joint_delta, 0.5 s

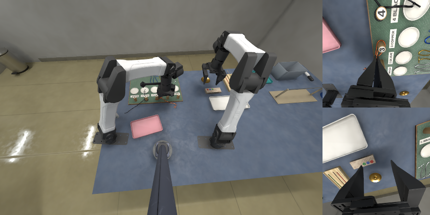R joints 0 28 70 84 88 0, 401 -292 110, -5 4 -100, 0 100 4, 75. L joints 50 28 82 68 90 -49, 326 31 58, 3 -3 -100, 99 -16 4, 3. Camera -93 3 620, 51 2 -86, 4 -100 0

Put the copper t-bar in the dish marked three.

L424590383552500452497
